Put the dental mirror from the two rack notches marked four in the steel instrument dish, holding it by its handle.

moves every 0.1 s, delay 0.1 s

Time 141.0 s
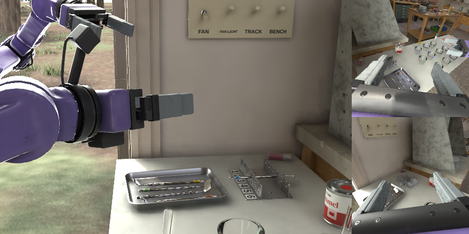C515 R497532387565510575576484437094e401545290 L468511469580529447444501417094e376531556

hold
L504501498
L510503494
L520506487501499502500
L531509480502497505500
L540513476505495509500
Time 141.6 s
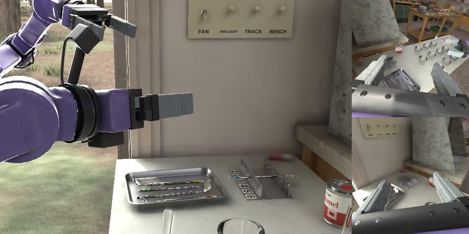C515 R497532387565510575576484437094e401545290 L472512467579530447444501417094e381527555

L546517473507492513493
L550520473509490515500
L551521474510488517486
L552523475510486518500
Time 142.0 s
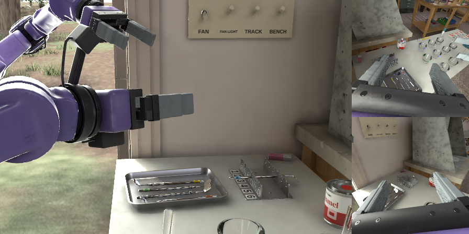C515 R497532387565510575576484437094e401545290 L486517459578544456451500413078e396511547

L554525477510486518490
L556527479510485518500
L558529481509485517490
L558532484508484516500
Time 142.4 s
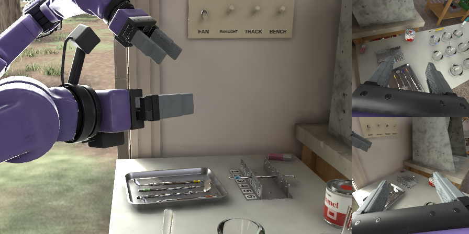C515 R497532387565510575576484437094e401545290 L503525452573563473464501407058e413499530

L559534487507484515490
L558538492505484514500
L557541497504484512490
L554545503503484511500
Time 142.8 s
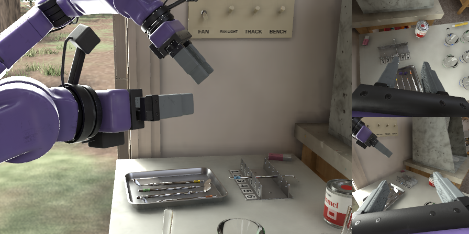C515 R497532387565510575576484437094e401545290 L521536448564576489480503402038e428498511

L551548508501484510492
L547552513500485509500
L543556517498485508500
L537558520498486507500
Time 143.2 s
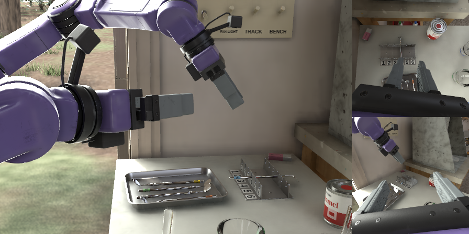C515 R497532387565510575576484437094e401545290 L537550451556583500496503400030e439507498

L532560521497487506500
L526557519498490505500
L520553515498493503500
L515545511
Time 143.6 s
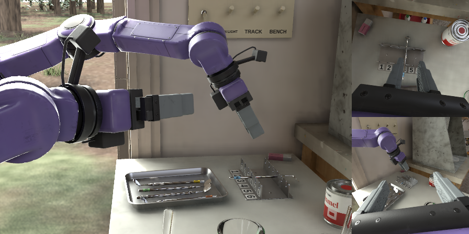C515 R497532387565510575576484437094e401545290 L547570457549587505509500400030e445520491

L511536507
L507525504
L504514502
hold
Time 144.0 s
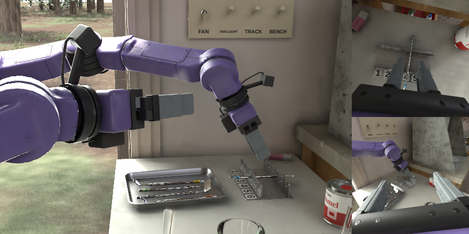C515 R497532387565510575576484437094e401545290 L550579459548587505511500401030e447526489

hold
hold
L500501500
L502506500
L504513500500500501500
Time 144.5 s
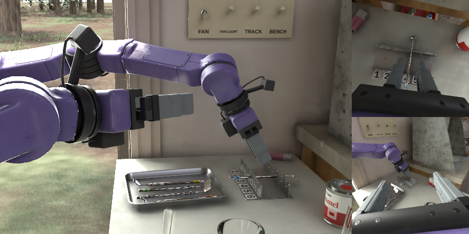C515 R497532387565510575576484437094e401545290 L551580459549587505511500401030e447527489

L506519500
L506522500
L506522500
L505519501
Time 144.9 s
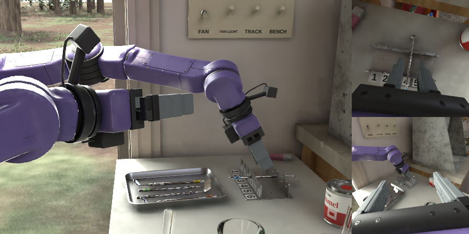C515 R497532387565510575576484437094e401545290 L552586459548588505511500401030e448532486

L504514500
L503511501
hold
hold
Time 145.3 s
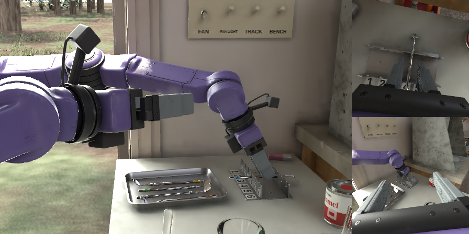C515 R497532387565510575576484437094e401545290 L553591459548588505511500401030e448535483

L500501500
L500500500500500500470
hold
L500500500
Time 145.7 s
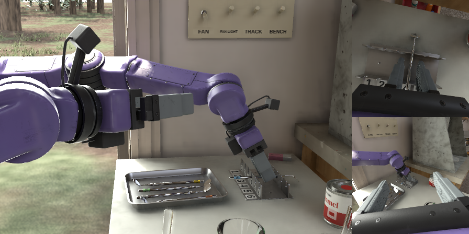C515 R497532387565510575576484437094e401545290 L554591459548588505511500401005e448535483

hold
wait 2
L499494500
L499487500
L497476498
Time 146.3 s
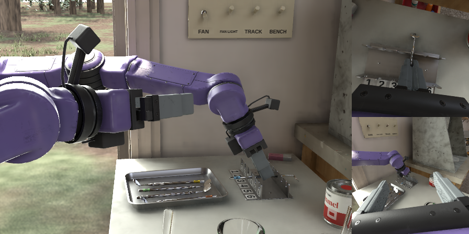C515 R497532387565510575576484437094e401545290 L554590459548588505511500401005e448534484

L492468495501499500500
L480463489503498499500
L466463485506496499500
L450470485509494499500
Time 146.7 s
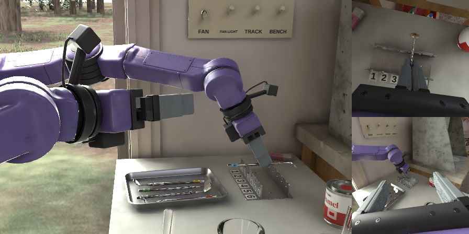C515 R497532387565510575576484437094e401545290 L549580456549587508513502401006e447525487

L437478489510493499500
L429487497509493498500
L426494504506493497500
L426501513501495497500
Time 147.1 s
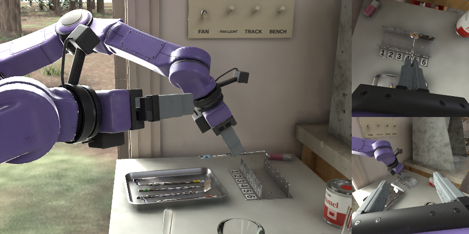C515 R497532387565510575576484437094e401545290 L527574454551584520520511403005e440509496

L428506518496497497500e468470549
L433513524492499497500
L439520527491501497500
L452528525492501498500
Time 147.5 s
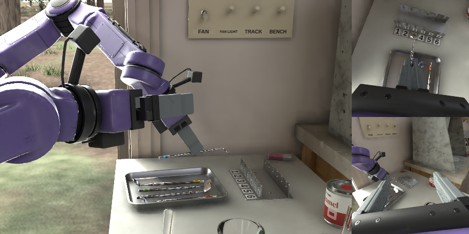C515 R497532387565510575576484437094e401545290 L509577460554583516522505403005e430502512

L465533520
L480533512
L490529506
L496519502
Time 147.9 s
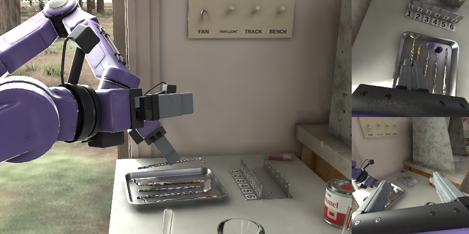C515 R497532387565510575576484437094e401545290 L500586465554583512521500402005e427504520

hold
hold
hold
hold
L500504500
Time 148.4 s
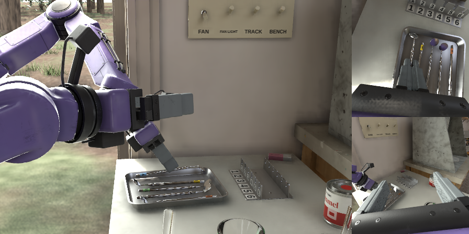C515 R497532387565510575576484437094e401545290 L499589465554583512521500402005e428505520

L501508501
L501511501
L501511501
L500510500
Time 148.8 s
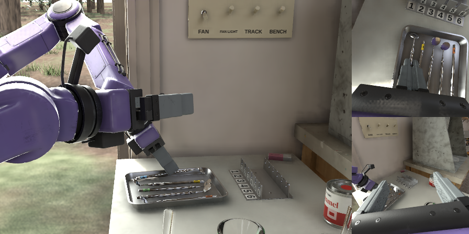C515 R497532387565510575576484437094e401545290 L500592465554583512521500402005e429506520

L500508500
L499506500
L500505501
R500500500
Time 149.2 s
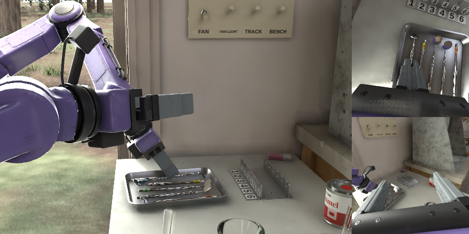C515 R497532387565510575576484437094e401544290 L500593465555583512521500402005e429507520

hold
hold
L501500500500500500500
hold
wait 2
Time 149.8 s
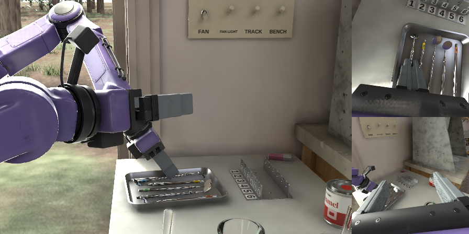C515 R497532387565510575576484437094e401545290 L500593465555583512521500402005e429507520

L500501500500500500510
L500501500500500500509
hold
hold
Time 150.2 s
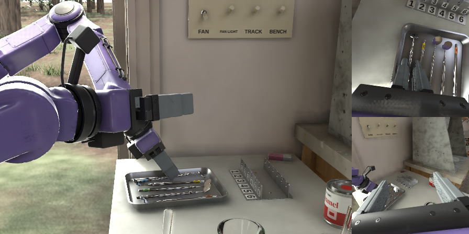C515 R497532387565510575576484437094e401545290 L500593465555583512521500402014e429507520

L499497500
L498491500500500501500
L497480501500500501503
L495465501
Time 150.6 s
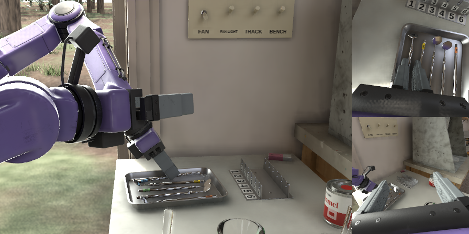C515 R497532387565510575576484437094e401545290 L500592465555583512521500402014e428506520

L490451500499500500531
L483443500
L477443500500500500514
L475453500
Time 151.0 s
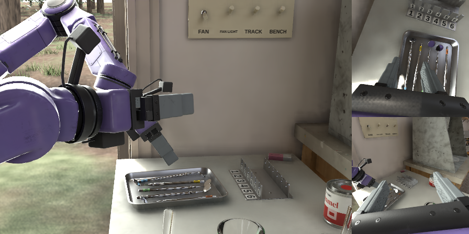C515 R497532387565510575576484437094e401545290 L496578465554583511521499402060e421500524

L477466499
L485480499
L492491500
hold
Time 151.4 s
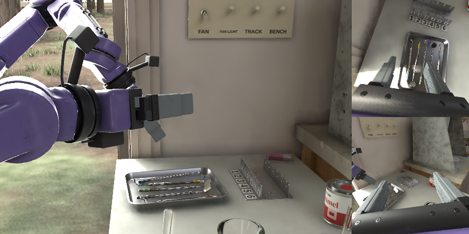C515 R497532387565510575576484437094e401545290 L490567465555583512521500402060e416496525

hold
hold
hold
hold
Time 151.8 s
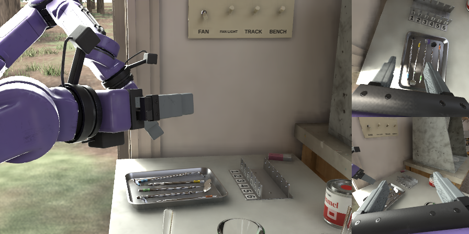C515 R497532387565510575576484437094e401545290 L490567465554583512521500402060e415496525

hold
hold
hold
hold
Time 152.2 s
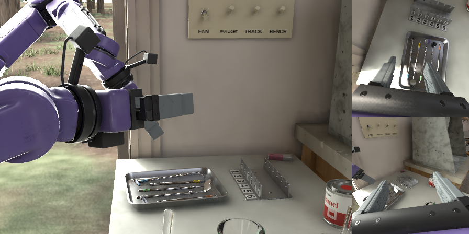C515 R497532387565510575576484437094e401545290 L490567465554583512521500402060e415496525

done
